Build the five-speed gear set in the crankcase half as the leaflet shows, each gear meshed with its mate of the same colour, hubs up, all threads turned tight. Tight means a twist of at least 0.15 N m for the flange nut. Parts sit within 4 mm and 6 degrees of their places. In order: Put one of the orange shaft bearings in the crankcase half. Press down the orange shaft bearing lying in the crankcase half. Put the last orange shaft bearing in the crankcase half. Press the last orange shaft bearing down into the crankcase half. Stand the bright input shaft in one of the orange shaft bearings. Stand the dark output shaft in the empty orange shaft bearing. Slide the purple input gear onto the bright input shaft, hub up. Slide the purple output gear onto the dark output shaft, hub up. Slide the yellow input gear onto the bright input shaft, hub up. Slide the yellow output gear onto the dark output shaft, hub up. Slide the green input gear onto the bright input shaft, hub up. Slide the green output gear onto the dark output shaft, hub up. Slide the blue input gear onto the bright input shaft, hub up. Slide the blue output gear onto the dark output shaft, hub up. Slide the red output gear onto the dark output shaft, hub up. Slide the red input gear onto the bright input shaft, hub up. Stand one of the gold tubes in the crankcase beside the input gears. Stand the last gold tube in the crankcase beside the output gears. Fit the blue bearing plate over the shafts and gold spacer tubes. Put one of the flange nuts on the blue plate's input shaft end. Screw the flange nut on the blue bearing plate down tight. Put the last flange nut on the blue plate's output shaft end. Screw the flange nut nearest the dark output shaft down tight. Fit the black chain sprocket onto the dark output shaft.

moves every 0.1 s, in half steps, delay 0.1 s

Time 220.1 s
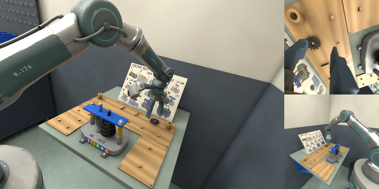C528 R530616403489599493413487453065e474508351

R517524520
hold
hold
hold
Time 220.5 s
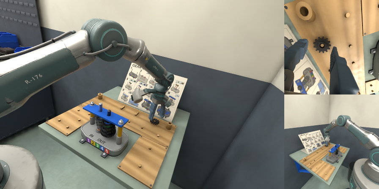C528 R535622409492599494413490452065e477515354

hold
R497516497
R495534496
R495540496
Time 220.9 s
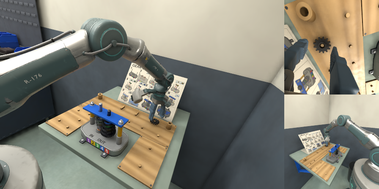C528 R535623409492600495413491452065e477515355

R498528499
R500514500
hold
R500498500
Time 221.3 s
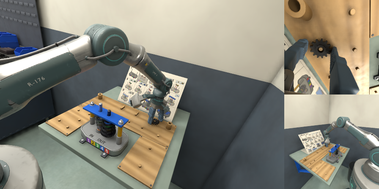C528 R535630409492600495413490452065e478519356

hold
R500498500501500498479
hold
hold
R498498499500500500500
